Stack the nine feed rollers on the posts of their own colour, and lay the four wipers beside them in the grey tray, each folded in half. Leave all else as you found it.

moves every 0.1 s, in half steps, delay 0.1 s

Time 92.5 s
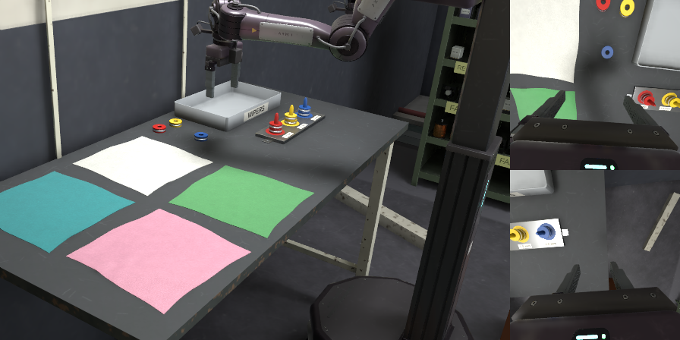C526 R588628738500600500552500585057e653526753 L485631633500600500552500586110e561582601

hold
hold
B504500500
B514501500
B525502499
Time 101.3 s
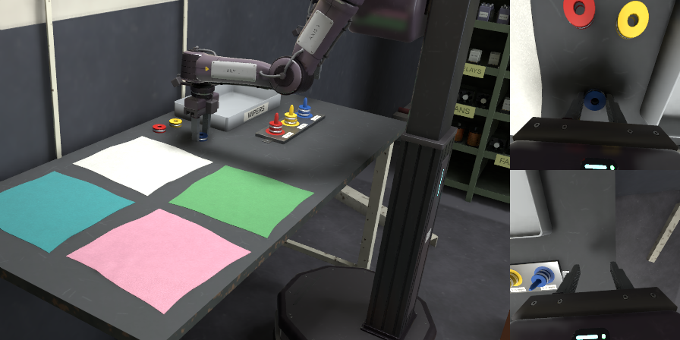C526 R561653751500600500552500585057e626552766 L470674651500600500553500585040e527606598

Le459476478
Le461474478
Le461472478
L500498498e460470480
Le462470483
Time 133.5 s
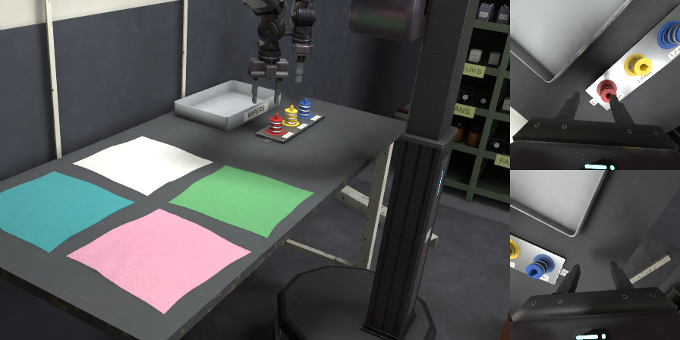C526 R546652747500600500495500600057e611554765 L515650671500600500599500514051e487552610

R455496463500464500500 L454500508500528500500e498488500
R455496463500464502500 L454500508500530500500e499490504
R455496463500464502500 L454500508502530500500
R454496465502464500500 L454500510502530500500
R454496465502464500500 L453500508500528500500
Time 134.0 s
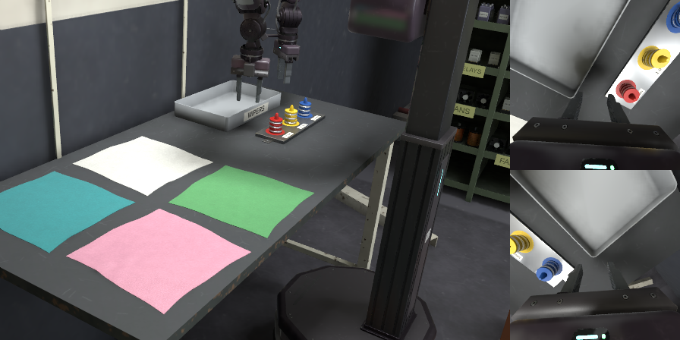C526 R533652738500600499462500592047e597554762 L502650674500600500599500486046e487547610

R454496465500464500500 L454500508500528500500
R454496465500466500500 L454500508500530500500
R454496465500466500500 L454500508500530500500
R456496466500464500500 L454498508500528500500
R460496468500468502500 L460498509500526500500
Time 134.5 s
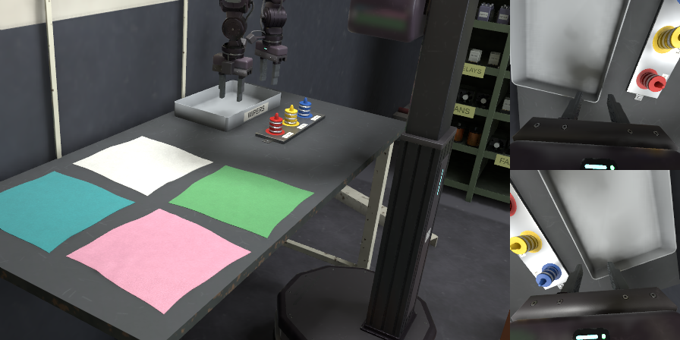C526 R520651729500600500433500574047e582555756 L489651677501600500591499459046e487545612

R465496473500474502500 L467500505500522502500
R476496481500482500500 L477500503502516502500
R488498488500488500500 L488498502502510500500
R497498494
L500498500
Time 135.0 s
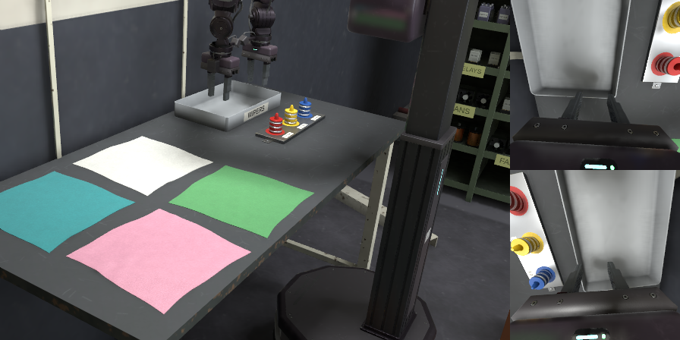C526 R511651723500600500418500558047e574554751 L481651679500600500582500443046e487544614

hold
hold
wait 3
R502500500
hold
hold
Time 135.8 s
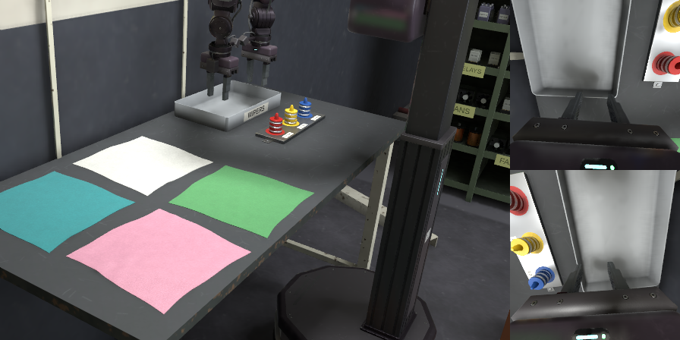C526 R511651723500600500418500557047e574554751 L481651679500600500582500443046e487544614

hold
B500502500
B500507500
R502498498 B500515500
B500524500
B500531501
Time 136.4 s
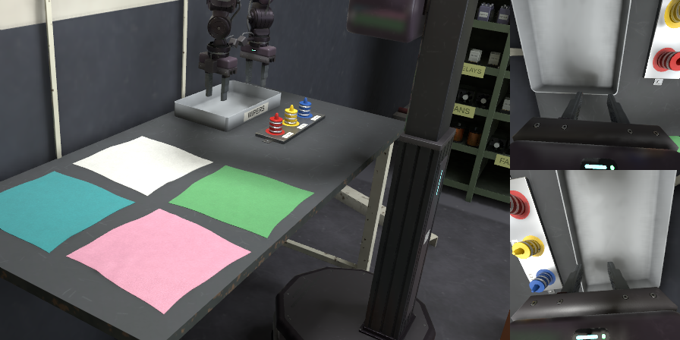C526 R509651720500600499418500557047e572554748 L479651676500600500582500443046e486544612

B500538501
B500545501
B500550501
B500554501
B500558501
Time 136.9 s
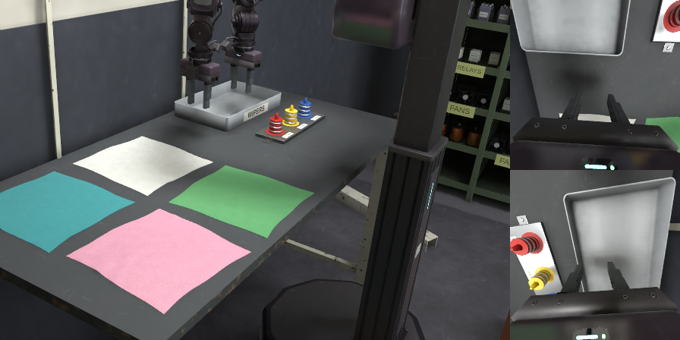C526 R496651699500600500418500557047e560554729 L466651654500600500582500443046e474544593

B500561501
B500563501
B500565501
B500565501
B500563501
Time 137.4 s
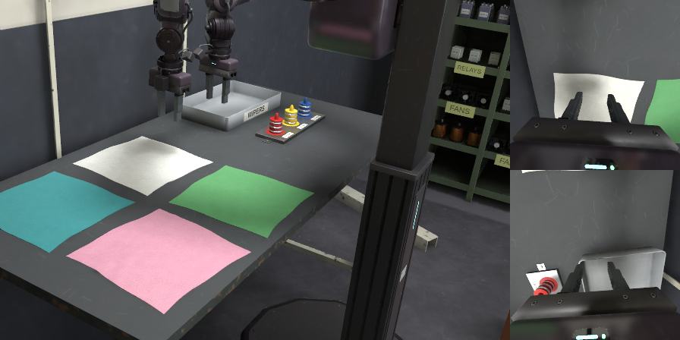C526 R478651669500600500418500557047e543554700 L448651624500600500583500444046e457544563

B500561501
R504498501 B500559501
B500555500
B500549500
B500544501
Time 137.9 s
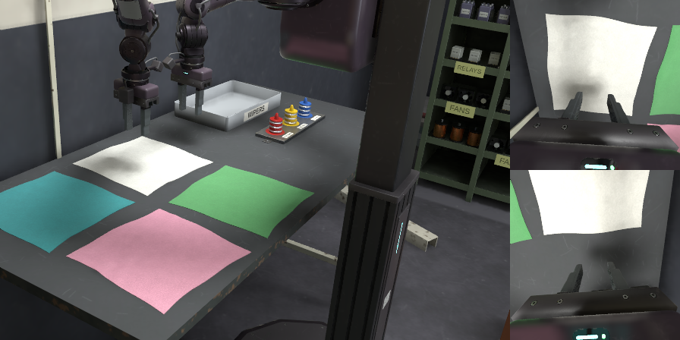C526 R461651640500600500417500557047e525554671 L431651596500600500583500444046e440544534

B500538501
B500531500
B500524500
B500516501
B500508500
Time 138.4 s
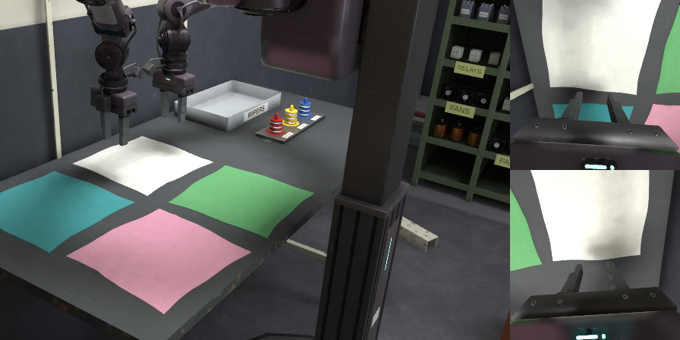C526 R452651625500600500417500556047e515554655 L422651580500600500583500444046e430544517

hold
hold
hold
hold
hold
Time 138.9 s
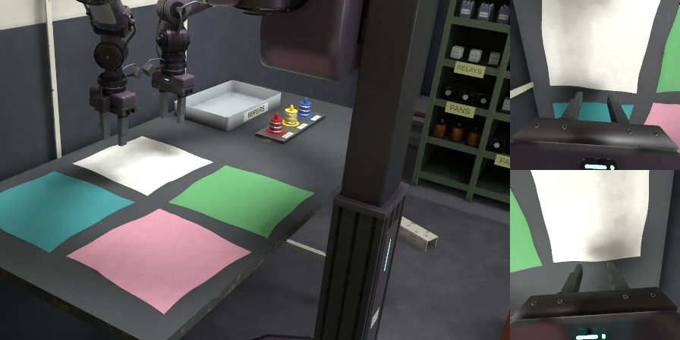C526 R452651625500600500417500556047e514554653 L422651580500600500583500444046e429544516

R500506498 L500506498
R502516500 L502516500
R504530503 L506530503
R505544505 L505544505
R503558506 L505556507
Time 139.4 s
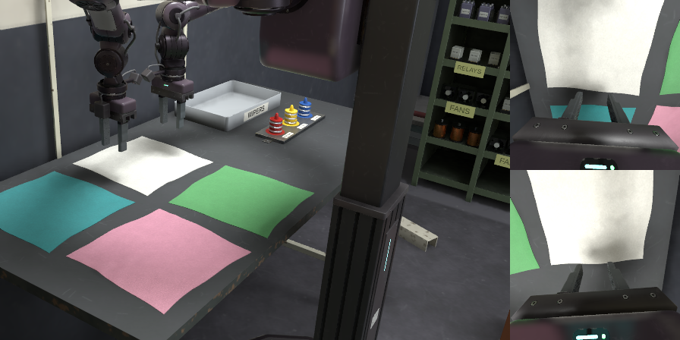C526 R452656625500600500417500556047e514556652 L422656580500600500583500444046e429546517

R503564505 L503564505
R502558502 L504560503
R502550500 L504550501
R502534498 L502534498
R502520498 L502520498
